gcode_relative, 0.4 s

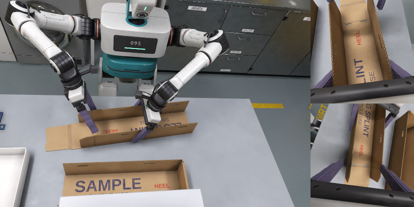R 517 -169 949, 25 37 -89, 94 12 31, 128. L 511 -6 876, 5 -41 -91, -99 -13 0, 121. Base. Camera 1046 -98 1775, -59 18 -79, 8 98 16

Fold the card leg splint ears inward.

T1 G91 G1 X26.8 Y-39.8 Z-11.2 A-4.5 B7.3 C-1.4 S127.8
T2 G91 G1 X0.0 Y0.0 Z0.0 A-0.1 B0.1 C0.2 S114.5
